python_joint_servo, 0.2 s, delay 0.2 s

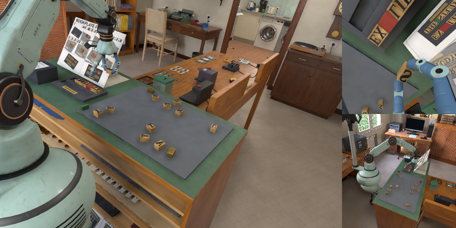R joints 66 43 72 7 59 11, 241 -572 974, 0 -5 -100, 18 -98 5, 93, tips 0 -111 126, 22 13 147, -23 12 147. Torso joints 276. Base. Camera -586 164 1412, 43 -74 -51, -81 -57 14
arm.servo_j([1.151, 0.746, 1.257, 0.121, 1.036, 0.185])
arm.gripper.move(0.093)
arm.move_thumb(0.000, -0.111, 0.126)
arm.move_index(0.022, 0.013, 0.147)
arm.move_middle(-0.023, 0.012, 0.147)
torso.move(0.276)
base.move(0.000, 0.000, 0.000)

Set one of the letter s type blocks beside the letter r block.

arm.servo_j([1.033, 0.726, 1.271, 0.097, 1.002, -0.322])
arm.gripper.move(0.078)
arm.move_index(0.015, 0.012, 0.145)
arm.move_middle(-0.015, 0.012, 0.145)
